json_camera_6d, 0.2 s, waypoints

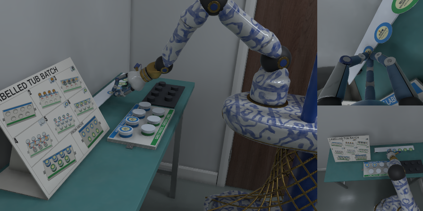R -184 -59 1389, -82 42 39, 52 83 21, 2, tips 0 -12 147, 7 4 148, -7 4 148. Base. Camera 578, 6 -91 -40
{"arm": {"position": [-0.184, -0.059, 1.389], "rotation": [0.234, -0.372, 0.898, 0.524, 0.826, 0.206], "gripper": 0.002, "thumb": [0.000, -0.012, 0.147], "index": [0.007, 0.004, 0.148], "middle": [-0.007, 0.004, 0.148]}, "base": [0.000, 0.000, 0.000]}

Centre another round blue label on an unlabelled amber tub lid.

{"arm": {"position": [-0.183, -0.069, 1.384], "rotation": [0.234, -0.372, 0.898, 0.526, 0.825, 0.205], "gripper": 0.015, "thumb": [0.000, 0.012, 0.132], "index": [-0.021, -0.012, 0.123], "middle": [0.019, -0.011, 0.124]}, "base": [0.000, 0.000, 0.000]}
